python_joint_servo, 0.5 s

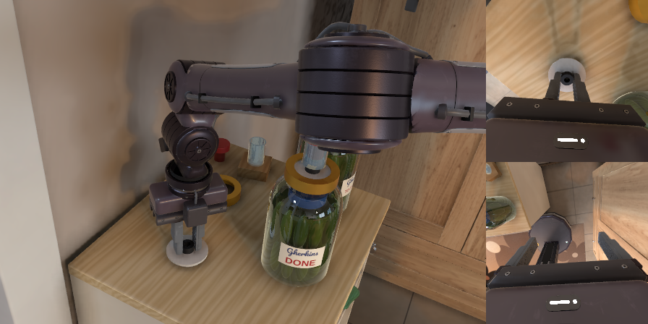R joints -12 138 45 123 -78 50 154, 391 -218 337, 1 -2 -100, 0 -100 2, 110. L joints 103 50 -125 85 -65 10 88, 541 340 24, 0 0 -100, -60 -80 0, 21. Torso joints 651. Base. Camera 194 825 609, 39 -72 -57, -85 -52 8
right.servo_j([-0.207, 2.413, 0.794, 2.140, -1.368, 0.872, 2.682])
right.gripper.move(0.110)
left.servo_j([1.801, 0.876, -2.181, 1.489, -1.128, 0.167, 1.543])
left.gripper.move(0.021)
torso.move(0.651)
base.move(0.000, 0.000, 0.000)

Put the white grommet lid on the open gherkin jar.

left.servo_j([1.927, 0.905, -2.107, 1.623, -1.291, 0.193, 1.613])
left.gripper.move(0.000)
